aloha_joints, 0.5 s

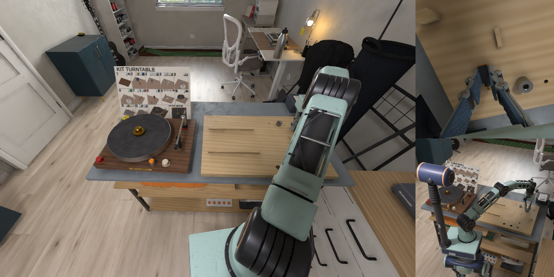R joints 39 61 -2 51 2 69 -31, 543 -430 52, 0 0 -100, 16 99 0, 17. Torso joints 355. Base. Camera -2 124 640, 66 -9 -74, -14 -99 0
[0.680, 1.056, -0.039, 0.887, 0.032, 1.198, -0.549, 0.12, 0.355, 0.000, 0.000, 0.000]

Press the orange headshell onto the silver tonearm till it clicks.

[0.630, 0.879, -0.041, 1.120, 0.030, 1.141, -0.507, 0.07, 0.355, 0.000, 0.000, 0.000]
